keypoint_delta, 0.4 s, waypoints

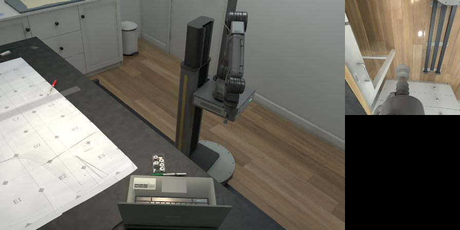R 296 930 1141, -9 99 -12, 59 15 79, 40. Base. Camera 1143, 3 62 79, 100 -5 0

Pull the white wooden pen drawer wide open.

R505597472432428430428482404 B500500500
